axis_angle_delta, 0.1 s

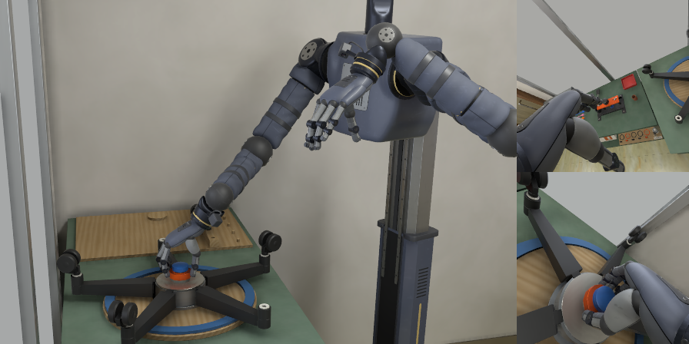R 597 -88 91, -1 -1 -100, 93 -38 0, 48, tips 27 15 124, 21 79 126, 2 77 125, -13 67 121, -28 72 109. L 440 329 509, 0 0 -100, -100 0 0, 96, tips 15 12 123, 21 -106 124, 4 -106 125, -13 -107 122, -28 -104 102. Base. Camera 1241 1353 796, -50 -82 -27, -86 52 2

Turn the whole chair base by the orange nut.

right position: 0.0 0.4 0.0; rotation: 0.39 -0.07 0.92 0.5; gripper: 5.2; thumb: 0.1 -0.2 -0.1; index: 0.1 0.3 0.0; middle: 0.0 0.3 0.0; ring: 0.0 0.3 0.0; little: 0.0 0.4 0.0
left position: 0.0 0.1 0.0; thumb: 0.0 0.0 0.0
